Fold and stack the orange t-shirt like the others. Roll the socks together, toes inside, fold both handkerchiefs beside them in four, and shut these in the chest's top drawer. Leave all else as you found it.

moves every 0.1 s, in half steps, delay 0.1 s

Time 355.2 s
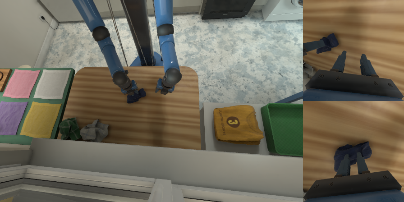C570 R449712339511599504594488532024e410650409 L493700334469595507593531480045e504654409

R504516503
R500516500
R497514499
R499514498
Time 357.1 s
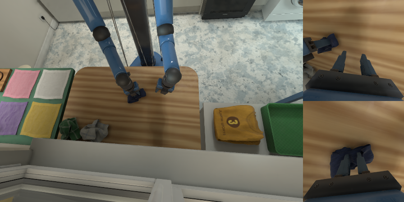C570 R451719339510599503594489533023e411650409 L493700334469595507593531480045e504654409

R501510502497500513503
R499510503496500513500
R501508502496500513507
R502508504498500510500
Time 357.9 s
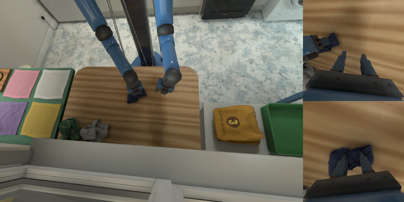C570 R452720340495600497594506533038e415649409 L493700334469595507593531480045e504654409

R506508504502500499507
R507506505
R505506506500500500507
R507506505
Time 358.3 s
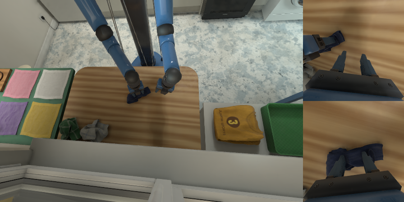C570 R453720340494600498594506533052e416648409 L493700334469595507593531480045e504654409

R507506505502500499507
R507506505
R507506505501500497507
R508506507
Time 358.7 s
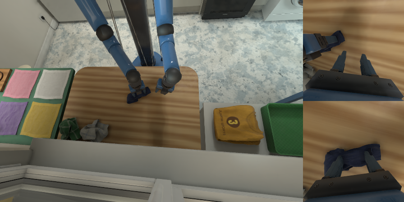C570 R455720341494600497594507533065e417648409 L493700334469595507593531480045e504654409

R507506505504500498508
R507506505
R507506505501500497507
R507506505
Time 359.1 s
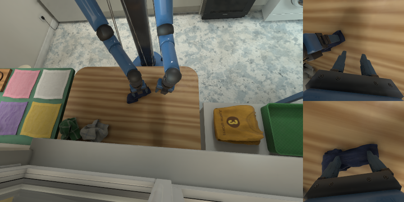C570 R456720341494600498594506533080e417648409 L493700334469595507593531480045e504654409

R507506505501500497505
R507506505
R505506506
R505506504
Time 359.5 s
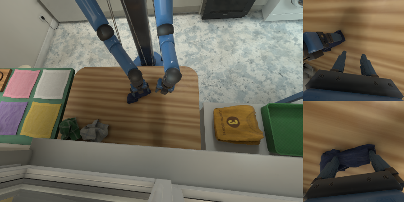C570 R458720342495600497594506533092e418648409 L493700334469595507593531480045e504654409

hold
R502506504
hold
hold
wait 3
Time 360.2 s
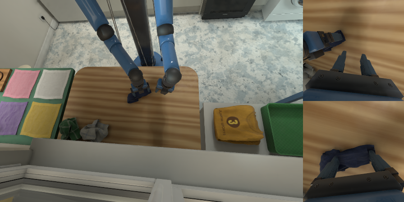C570 R459720342495600497594506533092e418648409 L493700334469595507593531480045e504654409

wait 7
R501502502
R501498502
R501494502
R499488503
R496484502503500496500
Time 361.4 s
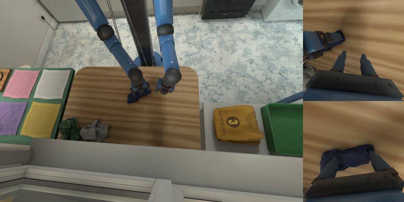C570 R459719342495600498594505533092e418648409 L493700334469595507593531480045e504654409

R495482498501500497497
R488482495501504497500
R482482491501508497496
R477484490501510497500
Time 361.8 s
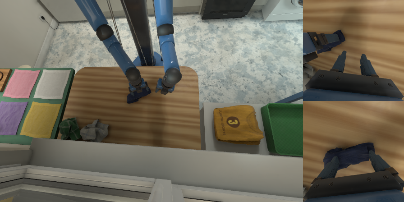C570 R457715342498600499595503531092e416649410 L493700334469595507593531480045e504654409

R473486487501510497500
R470490486501510497497
R470494486501510497494
R472498490502510499500
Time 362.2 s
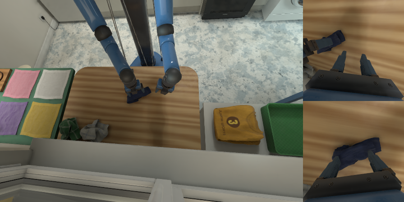C570 R451713339500600500597500524082e414649409 L493700334469595507593531480045e504654409

R474500489500510500500
R477502490500510500500
R480502492500508500500
R486502494
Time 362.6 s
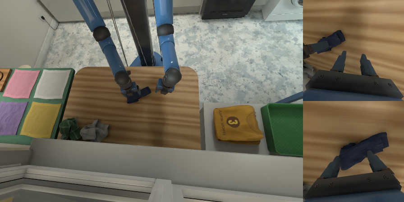C570 R445713336500600500599500516082e411649409 L493700334469595507593531480045e504654409

R489502497500502500497
R495500498500502500497
hold
hold
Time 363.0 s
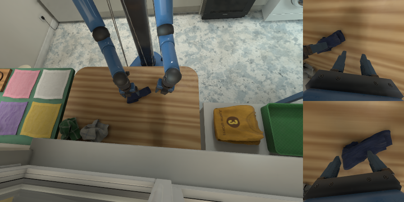C570 R443713336500600500599500515082e411649409 L493700334469595507593531480045e504654409

hold
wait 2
R498502501500498500503
R497504499500496500508
R495508498500492500500
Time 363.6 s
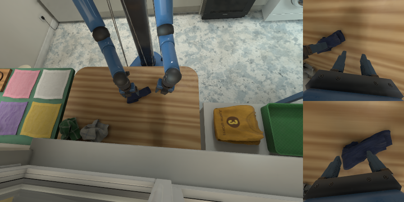C570 R443713336500600500599500515079e411649409 L493700334469595507593531480045e504654409

R494512496500486500514
R494514496500484500500
R493516495500484500500
R495516498
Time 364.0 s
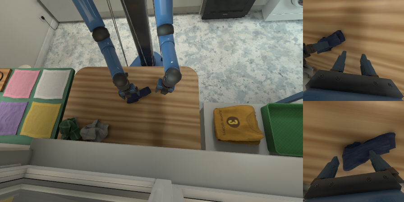C570 R442716335500600500597500524093e410649408 L493700334469595507593531480045e504654409

R499514498
R500514500
R500514500
R500512500
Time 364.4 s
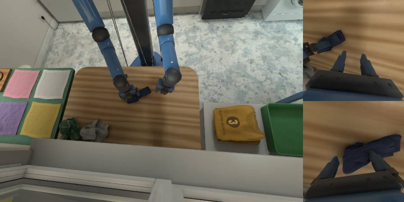C570 R442719335500600500596500528093e410649407 L493700334469595507593531480045e504654409

R500510500
R500506500
R500506500
hold
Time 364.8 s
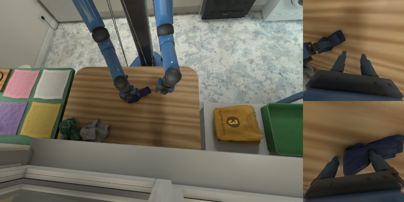C570 R442721335500600500596499528093e411649407 L493700334469595507593531480045e504654409

hold
hold
hold
R498504501
hold
R498504501499500503491
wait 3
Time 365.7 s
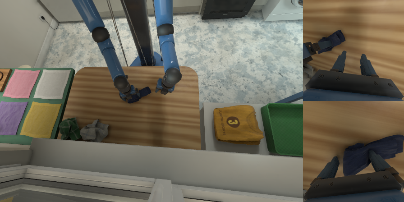C570 R442721335501600500596499528093e410649407 L493700334469595507593531480045e504654409

hold
hold
R498504501499500503491
hold
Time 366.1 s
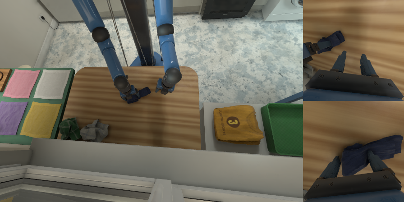C570 R442721335501600500596499528084e411649407 L493700334469595507593531480045e504654409

hold
hold
R498506501500500500490
hold
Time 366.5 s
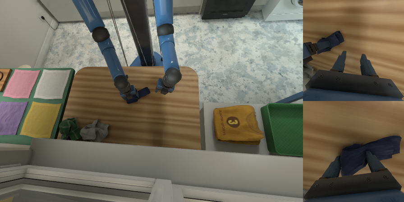C570 R442721335501600500596499528068e411649407 L493700334469595507593531480045e504654409

hold
hold
R496504500499500503492
hold
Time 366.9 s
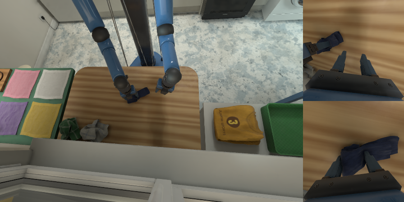C570 R442721334501600500596499528059e410649407 L493700334469595507593531480045e504654409

R496504502499500503497
hold
hold
R498506501501500502500
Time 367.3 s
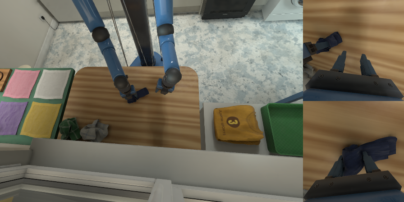C570 R442721334501600500596499528055e410649407 L493700334469595507593531480045e504654409

R498506501501500502494
hold
hold
hold
R496504502501500502493
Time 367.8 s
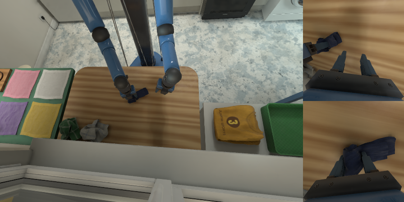C570 R442721334501600500596499528049e411649407 L493700334469595507593531480045e504654409

hold
R498506501499500503497
hold
hold
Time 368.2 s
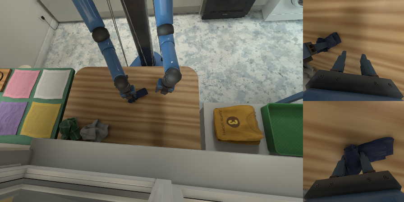C570 R442721334500600500596500529040e411649407 L493700334469595507593531480045e504654409

R496506502500500500500
hold
hold
R498504501501500502503
R498504501501500502494
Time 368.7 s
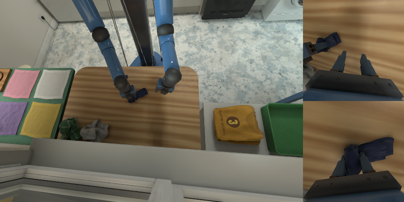C570 R442721334501600500596499529040e410649407 L493700334469595507593531480045e504654409

hold
hold
hold
hold
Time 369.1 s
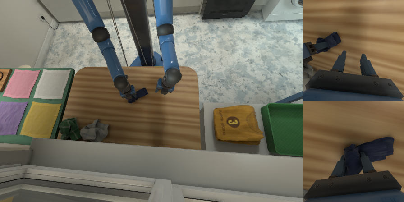C570 R442721334501600500596499529038e411649407 L493700334469595507593531480045e504654409

hold
R498504501498500501494
hold
hold
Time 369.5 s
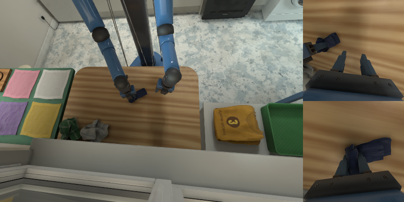C570 R442721334501600500596499529028e411649407 L493700334469595507593531480045e504654409

R498504501501500502493
hold
hold
R498502501500500500495
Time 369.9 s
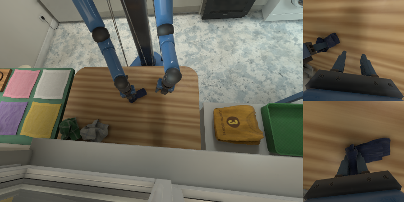C570 R442721334500600500596500529023e411649407 L493700334469595507593531480045e504654409

hold
hold
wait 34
R496498502
R496492502
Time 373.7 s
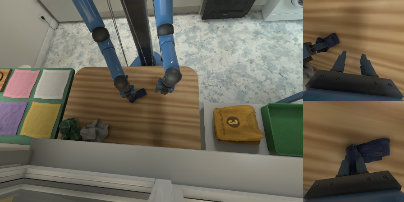C570 R442721334501600500596499529020e411649407 L493700334469595507593531480045e504654409

R496486502
R496482502
R496480502
R495476503
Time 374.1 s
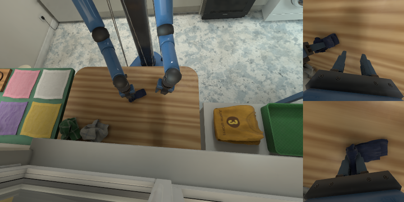C570 R441718335500600500596500529019e410649408 L493700334469595507593531480045e504654409

R493474504
R488472504501500502500
R482470505499504507500
R474468507497506511500
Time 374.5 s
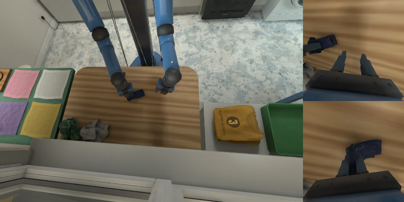C570 R439713335500600500596500529019e409650409 L493700334469595507593531480045e504654409

R468466508496506513500
R462464508497506515500
R460464509498508517500
R458466510498508517500
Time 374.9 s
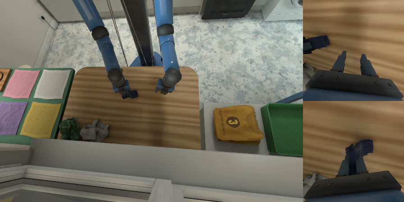C570 R433705337490600497597510524019e408651412 L493700334469595507593531480045e504654409

R457468509497508515500
R455468509497508515500
R454474510498508517500
R449480510498508517500
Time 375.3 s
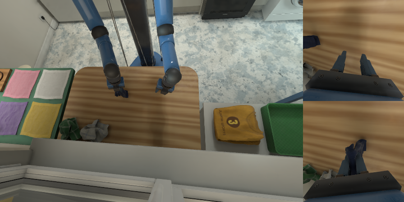C570 R423698339479598496596522518019e406652415 L493700334469595507593531480045e504654409

R446486510498508514500
R444490509498508514500
R441494508499508516500
R440496510499508516500
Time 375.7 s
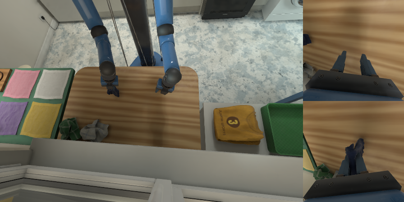C570 R411695341467594496594533511019e404654418 L493700334469595507593531480045e504654409

R440498510499508516500
R440498510499508516500
R439498509498508514500
R441498508498508514500
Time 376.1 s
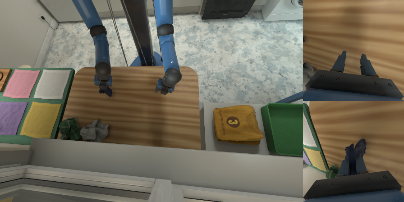C570 R398694344456590498590544506019e402655420 L493700334469595507593531480045e504654409

R444498509499508516500
R446498510499508516500
R453496509498508514500
R459496508499506512500
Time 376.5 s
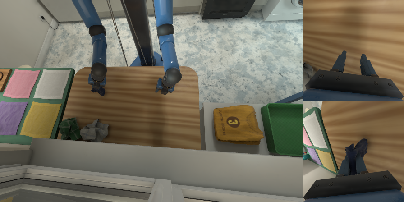C570 R386694345447585501585553500019e399655422 L493700334469595507593531480045e504654409

R467498506500504509500
R473500505500504504500
R486498503499502503500
R496498500
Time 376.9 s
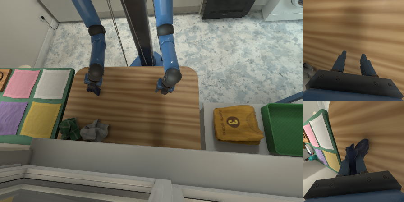C570 R378694347442581503581558497019e398656423 L493700334469595507593531480045e504654409

hold
hold
hold
hold
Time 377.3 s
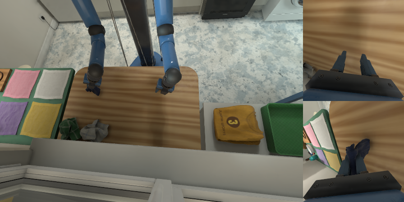C570 R377693347441581502581559496019e398656424 L493700334469595507593531480045e504654409

hold
hold
hold
hold
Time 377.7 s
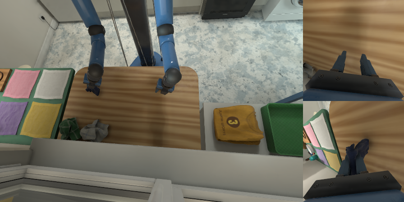C570 R377693347441581502581559496019e398656424 L493700334469595507593531480045e504654409

hold
hold
hold
hold
